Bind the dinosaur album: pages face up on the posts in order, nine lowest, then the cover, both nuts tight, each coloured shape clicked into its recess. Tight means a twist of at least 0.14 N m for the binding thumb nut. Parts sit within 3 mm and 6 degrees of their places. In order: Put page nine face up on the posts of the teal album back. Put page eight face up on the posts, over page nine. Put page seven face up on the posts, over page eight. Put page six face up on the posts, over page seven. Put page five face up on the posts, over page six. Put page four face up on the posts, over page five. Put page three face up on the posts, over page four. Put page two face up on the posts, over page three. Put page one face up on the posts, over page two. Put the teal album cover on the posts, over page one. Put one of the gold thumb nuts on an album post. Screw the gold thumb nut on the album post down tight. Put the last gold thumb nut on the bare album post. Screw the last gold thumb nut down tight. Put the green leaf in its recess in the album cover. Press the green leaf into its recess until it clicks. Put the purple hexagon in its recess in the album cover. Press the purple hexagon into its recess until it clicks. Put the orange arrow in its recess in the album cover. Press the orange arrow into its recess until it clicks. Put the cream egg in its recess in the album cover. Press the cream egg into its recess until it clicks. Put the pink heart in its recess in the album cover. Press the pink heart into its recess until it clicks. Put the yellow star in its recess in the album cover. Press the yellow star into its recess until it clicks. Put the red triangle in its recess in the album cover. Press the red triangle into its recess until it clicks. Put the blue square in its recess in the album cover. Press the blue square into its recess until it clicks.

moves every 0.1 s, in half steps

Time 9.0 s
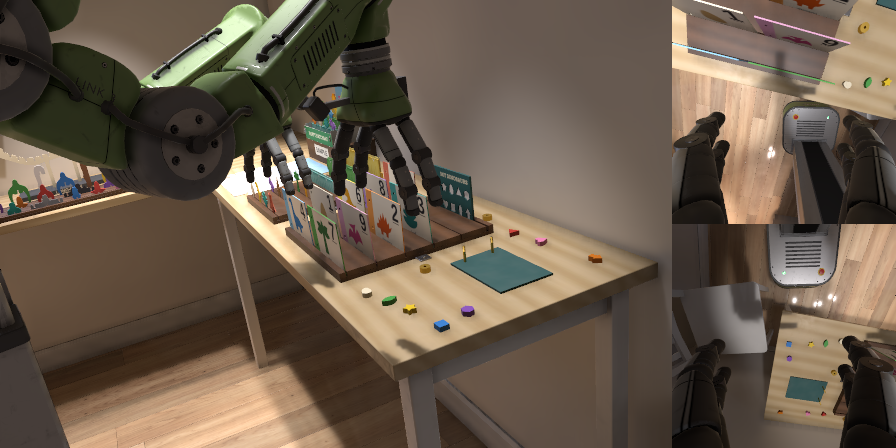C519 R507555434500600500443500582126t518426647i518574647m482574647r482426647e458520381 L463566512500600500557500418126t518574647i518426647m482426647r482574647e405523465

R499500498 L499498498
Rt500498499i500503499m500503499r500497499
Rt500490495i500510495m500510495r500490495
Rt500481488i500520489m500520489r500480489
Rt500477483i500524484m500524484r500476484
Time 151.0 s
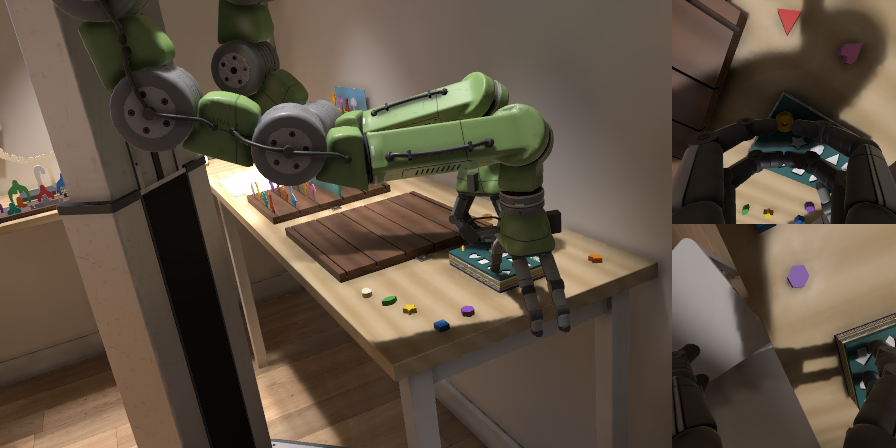C519 R555611454500600505495495600126t519406633i518594634m482595633r482406634e478538447 L551607505495600493579500439013t518515631i518486631m482493628r482507628e481550532

L500502500500488500500t500503500i500498500m500498500r500502500
L505500496500460500500t500503500i500497500m500497500r500503500
Re499502508 L511496494500428500500t500505500i500495500m500493501r500507501e500502500
L515496493500404500500t500503500i500497500m500491502r500508502
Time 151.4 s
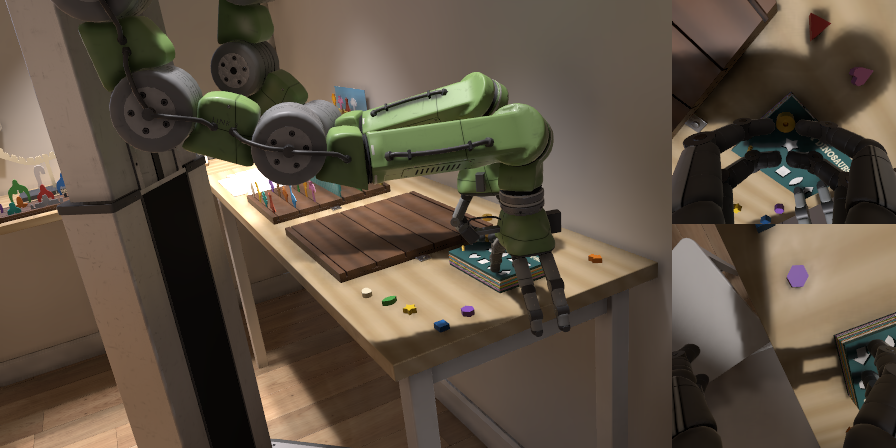C519 R555611454501600505495495600126t519406633i518593634m482594634r482406634e478537447 L553607504498600493596500472021t518519631i518482631m482489628r482512628e481550532

Ri500492505 L517496496500390500500t500501500m500492502r500507502
L517498502500384500500t500499500r500505502
L517498505500382500500m500497501
Ri500492505m500491505 L515500509500382500500t500499500
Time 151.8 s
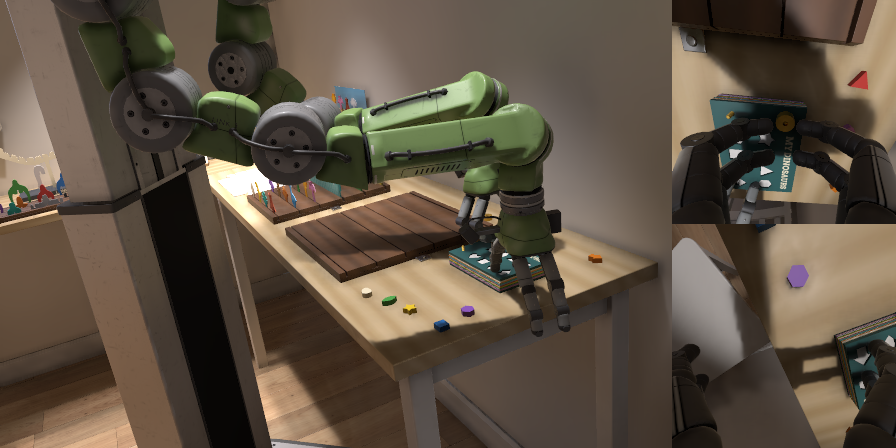C519 R555611454501600505495495600126t519406633i518594634m482594634r482406634e478537447 L557607505504600494583500555022t518519631i518481631m482483630r482518630e481548532

L512500511500382500500m500499501
L508500514500382500500
Ri500492505 L505500516500380500500
L504498517502382499500
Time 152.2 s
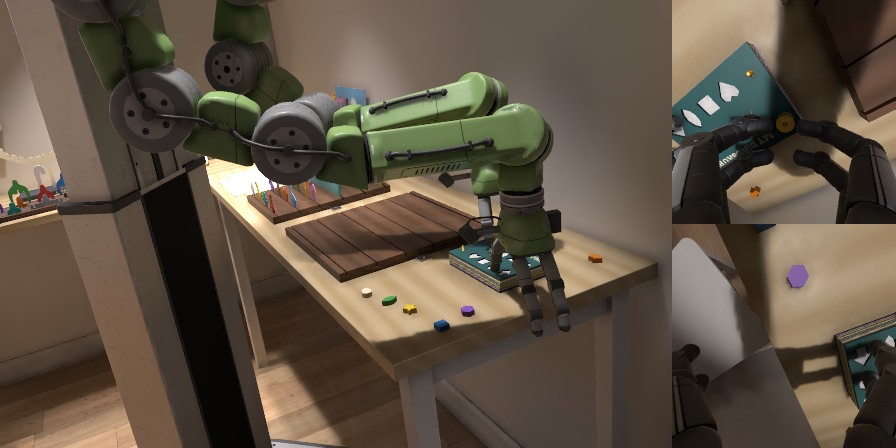C519 R555611454501600505494495600126t519406633i518594634m482594634r482406634e478537447 L559607508508600499510500599022t518519631i518481631m482482631r482518630e481546532

L499500518500382500500
L495500517500382500500
L491500515500382500500
Ri500493505 L487500513500380500500
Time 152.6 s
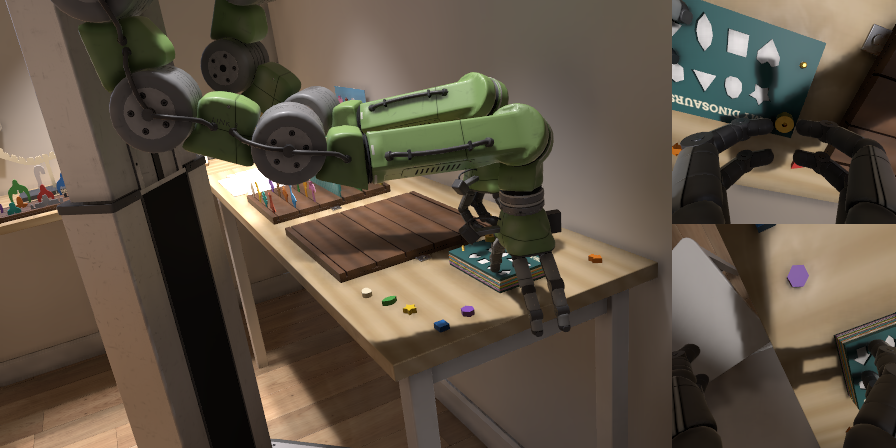C519 R555611454501600505494495600126t519406633i518594634m482594634r482406634e478537447 L557607512505600505430500572022t518519631i518481631m482482631r482518630e481543532

L486500511500380500500
L483500508500380500500
L483500504500382500500
Rm500492505 L482500499500382500500
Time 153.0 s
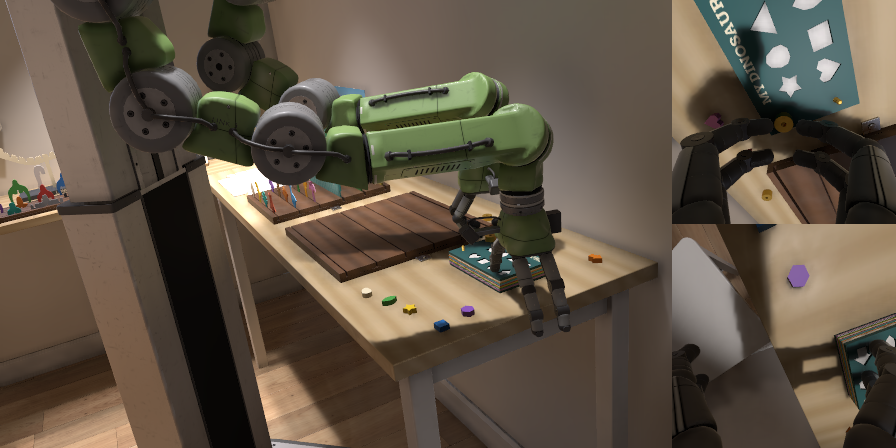C519 R555611454501600505494495600126t519406633i518595633m482594633r482406634e478537447 L554607513500600508400500492022t518519631i518481631m482482631r482518630e481540532

L482500497500382500500
Ri500492505 L484500492500382500500
L486498488500380500500
L489500486500380500500
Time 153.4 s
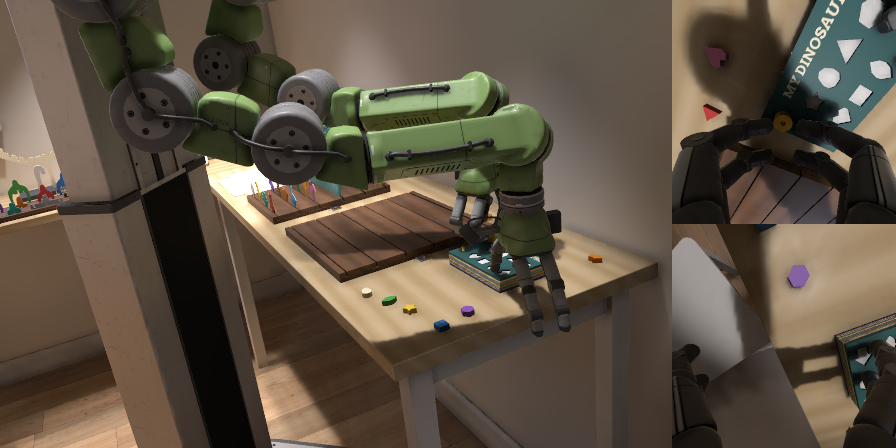C519 R555611454501600505494495600126t519406633i518594633m482594633r482406634e478537446 L550607511494600505443500418022t518519631i518481631m482482631r482518630e482535532

L492502483500382500500
L496504483500382500500
L498504484500390500500
L500502490500430500500
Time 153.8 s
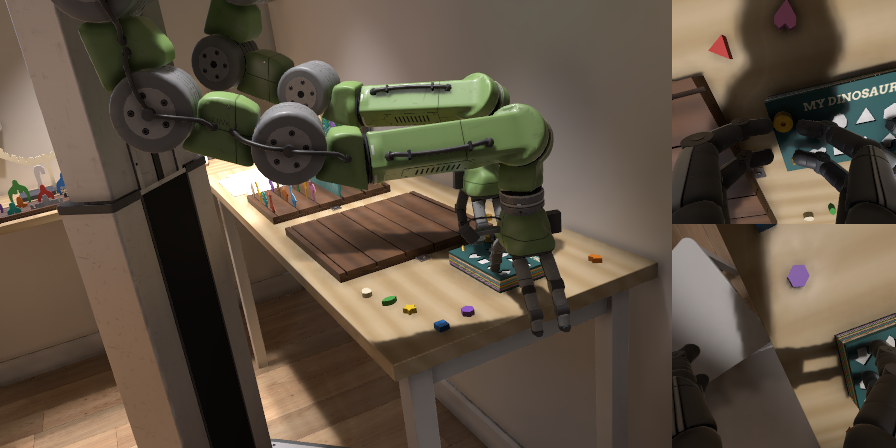C519 R555611454501600505494495600126t519406633i518594633m482594633r482406634e478537447 L550608507492600499520500402022t518519631i518481631m482482631r482518630e482532532

L500500497500474500500
hold
hold
L498500501498502501500t500497500i500503500m500503500r500498500
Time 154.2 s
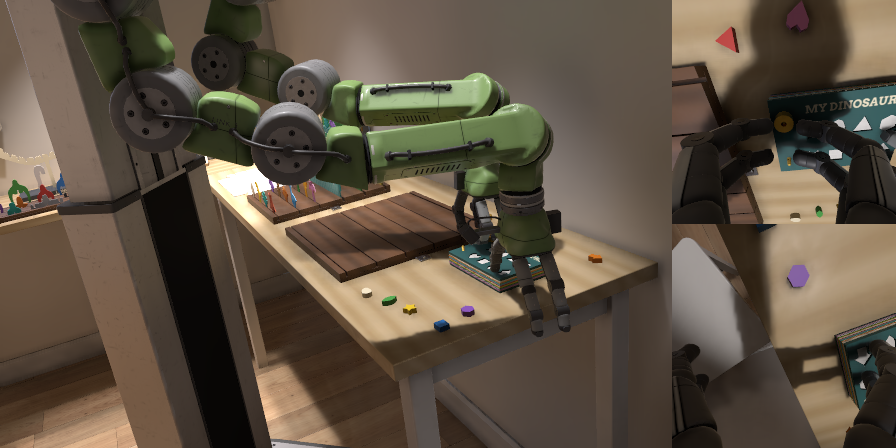C519 R555611454501600505494495600126t519406633i518594633m482594633r482406634e478537447 L550608507492600498525500403022t518519631i518481631m482482631r482518630e483531532

L500500503498504501500t500495500i500505500m500505500r500495500
L500500503500504500500t500495500i500505500m500505500
L500500503500510500500t500496500i500505500m500505500r500495500
Rm500491506 L498500507500540500500t500500499i500502498m500502499r500499499
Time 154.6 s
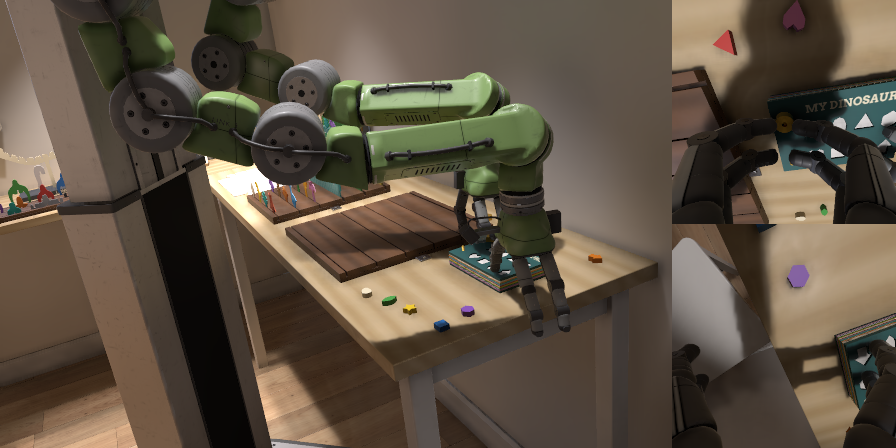C519 R555611454501600505494495600126t519406633i518594633m482594633r482406634e478537447 L550607508492600498518500402014t518515631i518485632m482487631r482513630e483531532

L499500511500574500500t500498498i500506497m500504498r500496498
Ri500491506 L501502514500600500500
L505502516499612498500t500496498i500506497m500504498r500496498
L510500515499618498500
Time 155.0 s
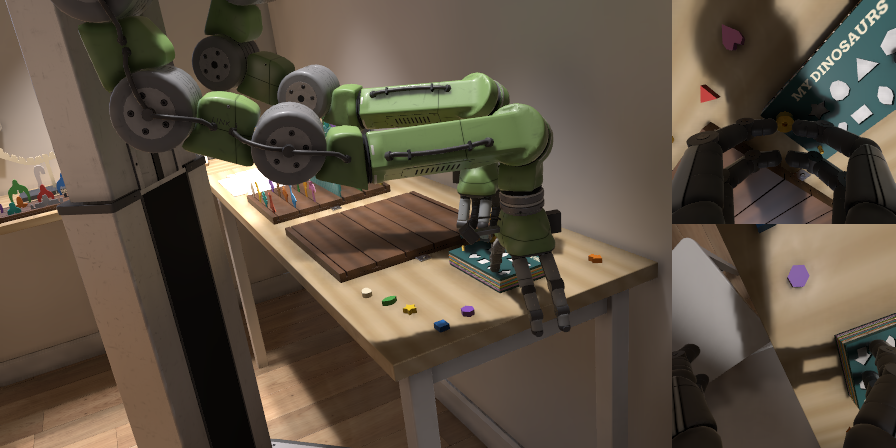C519 R555611454501600505495495600126t519406633i518595633m482595633r482406634e478537447 L550608511494600504446499416014t518515630i518485631m482491629r482509628e482534532

L511500514500618500500
L515500509500618500500
L515500506502620499500i500507497
Re499502508 L517500502502618499500e496524501
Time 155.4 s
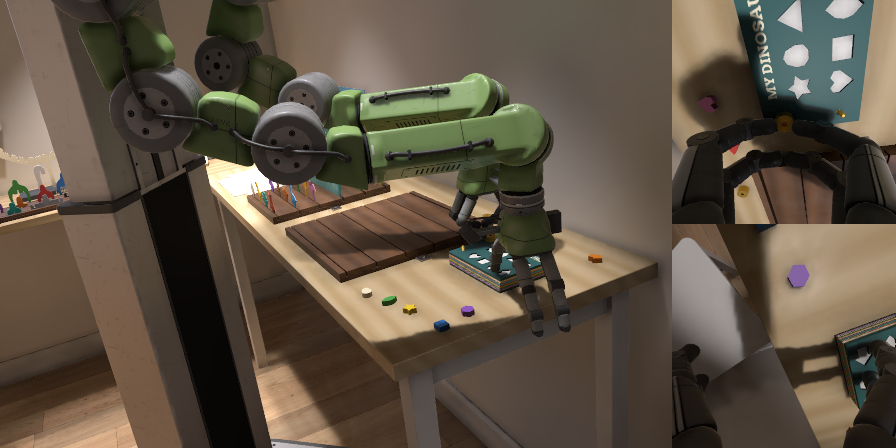C519 R555611454501600505494495600126t519406633i518595633m482595633r482406634e478537446 L554608513499600508401500488014t518515630i518485631m482492628r482509628e482537532

Rm500490506 L517502499500618500500
L516502495500620500500
L514500492500620500500t500496498i500509496m500502499r500498499
L511500488500618500500
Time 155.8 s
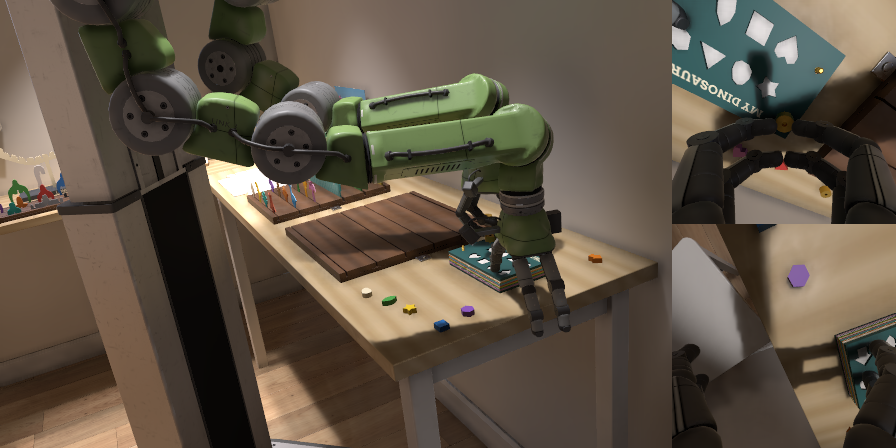C519 R555611454501600505494495600126t519406633i518595633m482595633r482406634e478537447 L557608512505600506420500561013t518515630i518485631m482492628r482508628e481541532

L509502485500618500500t500494498i500511495m500504499r500496499
L505502483500620500500
L502502483499620498500t501492497i500513494m500505498r500495499
L496502483499620498500
